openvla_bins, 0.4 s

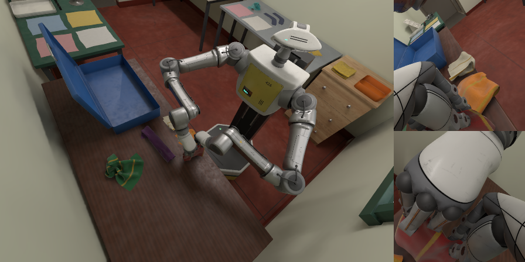R -45 109 962, -17 49 86, 57 75 -32, 0, tips 17 39 134, 26 53 135, 6 53 135, -11 47 60. L 22 74 996, -17 49 85, 58 75 -32, 0, tips 16 -37 135, 26 -52 135, 7 -54 136, -11 -47 60. Base. Camera 1776, 14 -53 -84

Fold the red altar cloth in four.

129 131 129 131 126 130 0 128 128 128 128 128 128 128 128 128 128 128 128 129 130 129 131 127 129 0 128 128 128 128 128 128 128 128 128 128 128 128 128 128 128
